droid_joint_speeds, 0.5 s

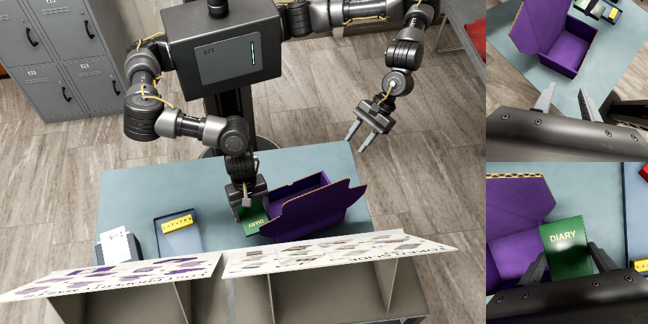R joints 111 9 -109 86 -71 7 -15, 614 -80 117, 27 1 -96, 5 -100 0, 79. L joints 121 62 -114 113 -47 24 -96, 520 278 181, 23 -60 -77, -93 -37 1, 45. Torso joints 680. Base. Camera 1204 -175 1279, -55 9 -83, 27 96 -8

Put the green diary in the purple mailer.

[-0.02, -0.54, -0.02, -0.52, 0.03, 0.16, -0.03, 0.33, 0.00, 0.00, 0.00, 0.00, 0.00, 0.00, 0.00, 0.59, -0.001, 0.000, 0.000, 0.000]
